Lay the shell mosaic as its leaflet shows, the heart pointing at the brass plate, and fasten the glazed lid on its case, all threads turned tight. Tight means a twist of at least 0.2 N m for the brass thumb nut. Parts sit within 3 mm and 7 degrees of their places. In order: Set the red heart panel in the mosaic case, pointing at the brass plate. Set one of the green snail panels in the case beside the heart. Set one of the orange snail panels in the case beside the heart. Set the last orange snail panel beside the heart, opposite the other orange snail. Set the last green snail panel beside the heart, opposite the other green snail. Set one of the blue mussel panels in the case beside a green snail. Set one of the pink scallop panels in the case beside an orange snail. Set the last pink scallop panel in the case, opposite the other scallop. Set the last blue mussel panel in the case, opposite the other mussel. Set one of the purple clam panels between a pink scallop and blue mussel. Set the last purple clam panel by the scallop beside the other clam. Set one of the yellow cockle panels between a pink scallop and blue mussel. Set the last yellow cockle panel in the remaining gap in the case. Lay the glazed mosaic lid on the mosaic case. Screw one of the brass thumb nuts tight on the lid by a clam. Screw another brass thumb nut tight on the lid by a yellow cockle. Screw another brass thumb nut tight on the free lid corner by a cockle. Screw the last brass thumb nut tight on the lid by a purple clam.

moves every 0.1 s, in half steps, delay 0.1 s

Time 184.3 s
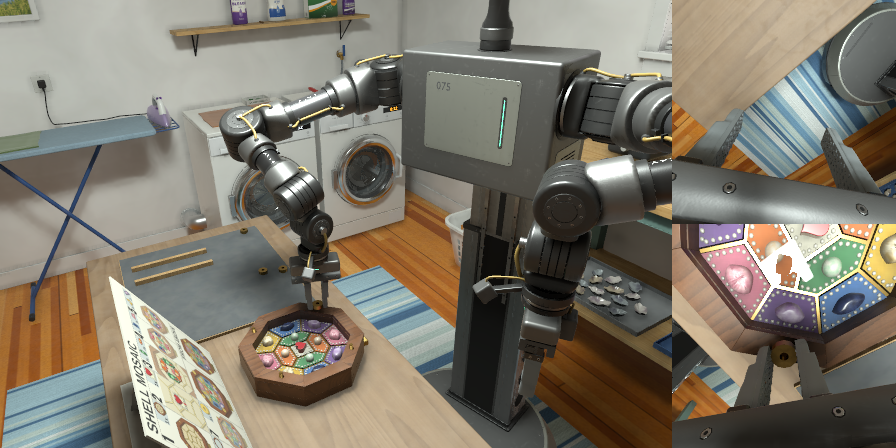C527 R482672487500600500401500485024e444579527 L568638393497600501541500591081e623546373

R498502501500608500514
R500502500500572500500
R501502502500524500500
R501502502500462500500
R501502502500414500500e499482493
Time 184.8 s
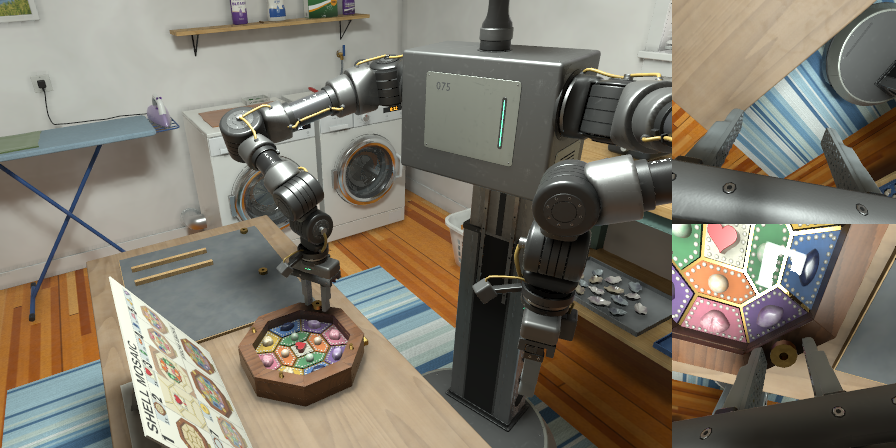C527 R482672487500600500414500551038e444580528 L568638394497600501541500591081e622547373

R500502500500390500500
R499502498500386500500
R500502500500386500500e499480493
R500502500500386500500
R500502500500386500500
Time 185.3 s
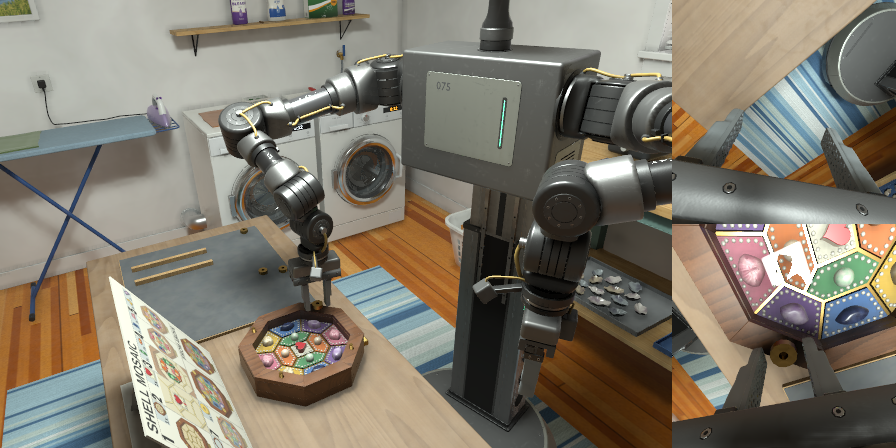C527 R481672487500600500410500457038e444577526 L568638394497600501541500591081e622547373

R500502500500386500500e501476489
R500502500500384500500
R500502500500386500500
R501502502500386500500
R500502500500386500500
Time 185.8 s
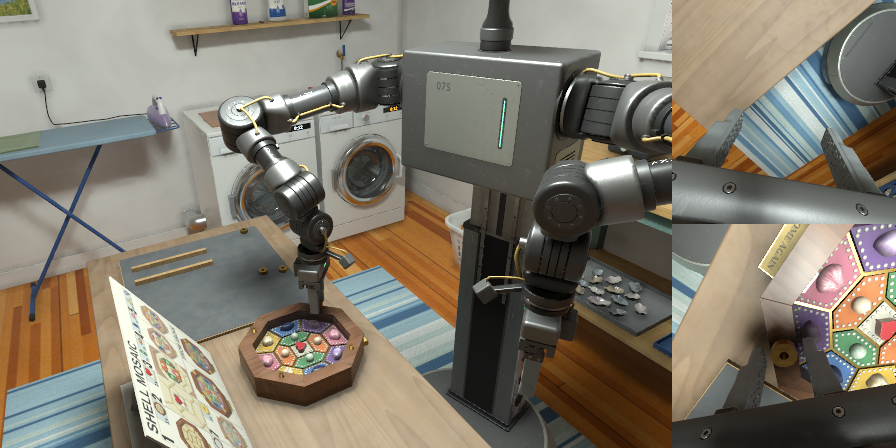C527 R481673487500600500479500402038e444573524 L568638393497600501541500591081e622547373

R500502500500384500500e504476486
R500502500500386500500
R502502499500386500500
R500502500500386500500
R498502501500384500500e502476490
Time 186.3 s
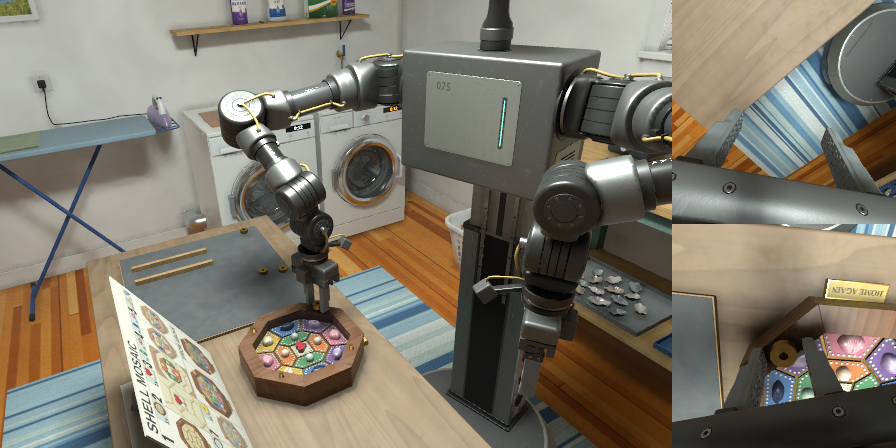C527 R482673487500600500579500438038e445569521 L568638393497600501541500591081e622547373

R498502501500384500500
R500502500500386500500e498494501
R502502499500386500500
R500502500500386500500
R500502500500386500500
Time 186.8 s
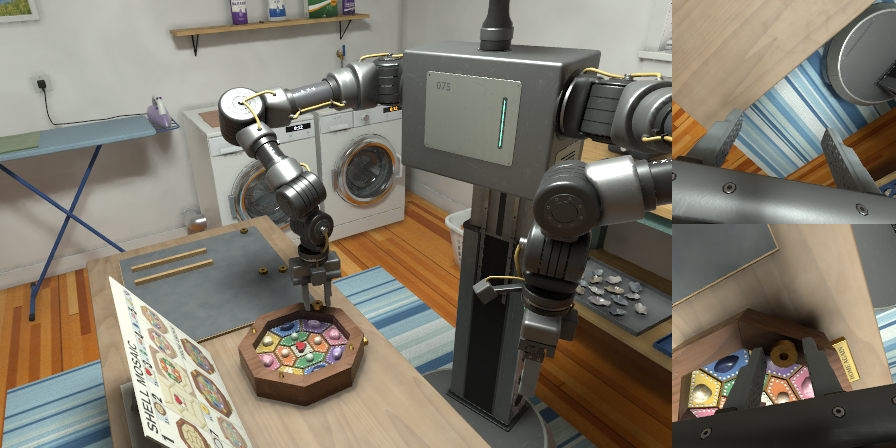C527 R482673487500600500597500526038e445568520 L568638394497600501541500591081e622547373

R500502500500386500500e495498507
R500502500500386500500
R500502503500386500500
R500502500500386500462
R500502500500386500500
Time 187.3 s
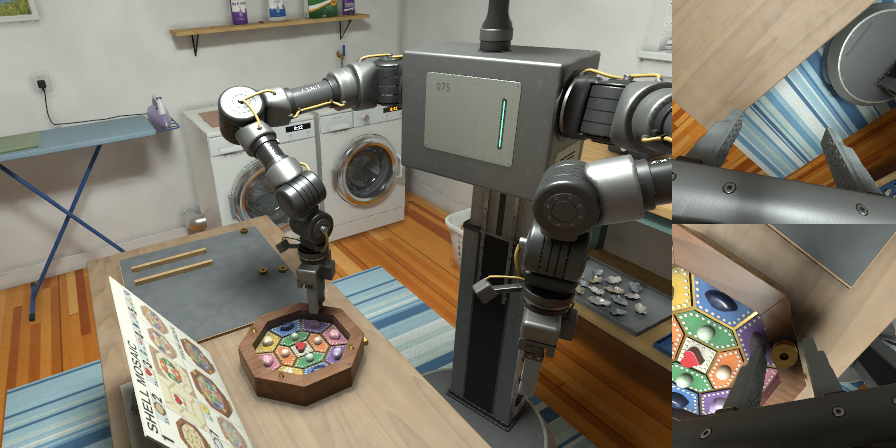C527 R481672487500600500519500598038e445567520 L568638394497600501541500591081e623547373

R500502500500392500500
R500502500500432500500
R500502500500474500500
hold
hold
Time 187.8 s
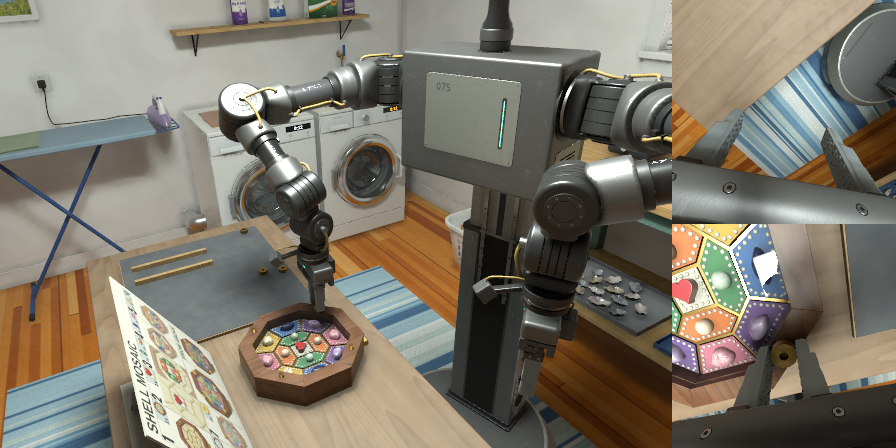C527 R482673487500600499458500591025e446565518 L568638394497600501541500591081e623547373

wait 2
R500502500500544500500
R500502500500590500500
R500502500500614500500e497506508
R500502500500612500500
R500502500500612500500
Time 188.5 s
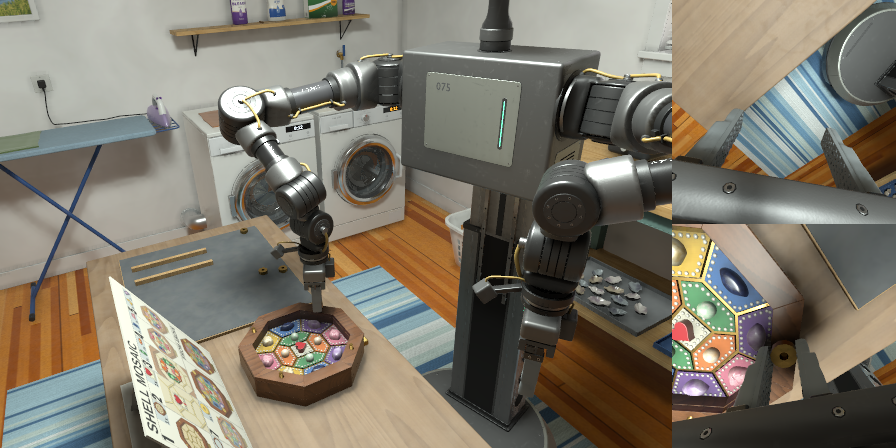C527 R482673487500600500498500600025e445567520 L568638394497600501541500591081e623547373

R500502500500614500500
R500502500500614500500e495506510
R500502500500614500500
R500502500500614500500
R500502500499614498500e496506511
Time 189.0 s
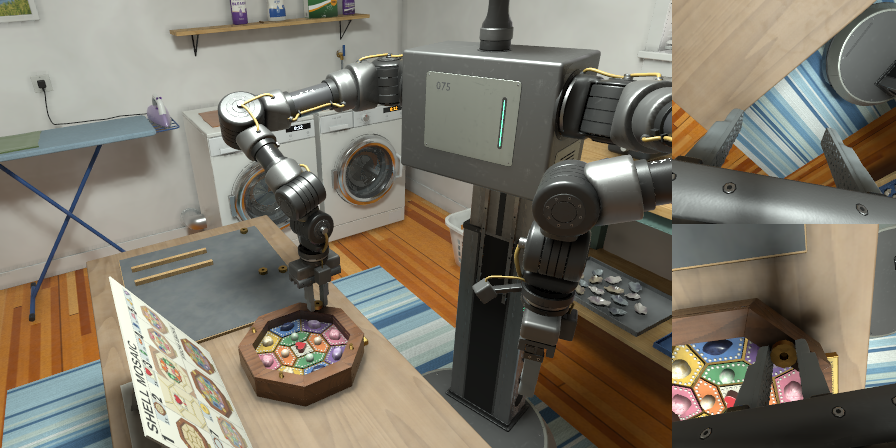C527 R482673487500600500589500546025e445571522 L568638394497600501541500591081e622547373

R500502500497614500500
R500502500500614500500
R500502500500614500500
R500502500500614500500
R500502500500614500500e498506507
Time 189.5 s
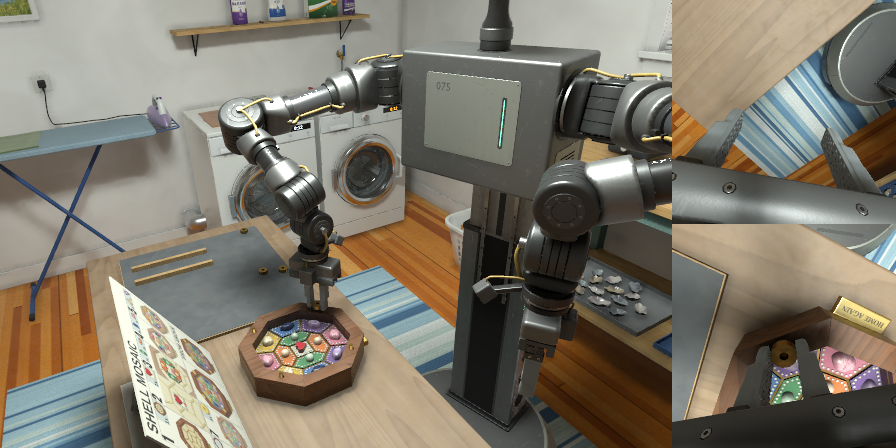C527 R482673487500600500586500448025e444575524 L568638394497600501541500591081e623547373

R500502500500614500500
R500502500500614500500
R500502500498614501500e497506508
R500502500498614501500
R500502500500614500500
